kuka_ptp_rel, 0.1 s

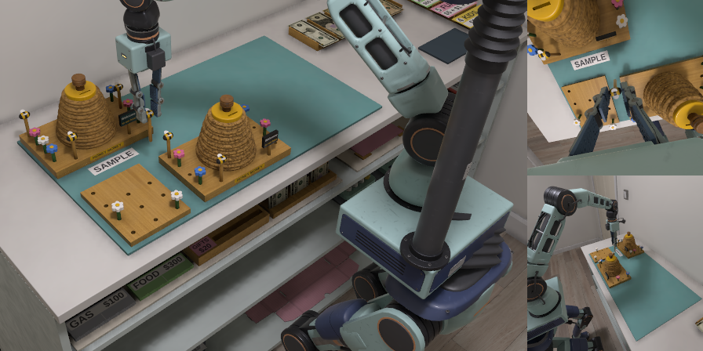R joints -22 40 11 72 -8 68 33, 554 282 162, 0 1 -100, 0 -100 -1, 24. Torso joints 314. Base. Camera -430 917 1021, 52 -53 -67, -68 -73 5

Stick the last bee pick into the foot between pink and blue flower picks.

PTP_REL {A1 3.24, A2 -1.47, A3 1.48, A4 1.99, A5 -0.72, A6 -0.36, A7 -1.54}
GRIP(14.4)
SET_torso({t1 -1.0})
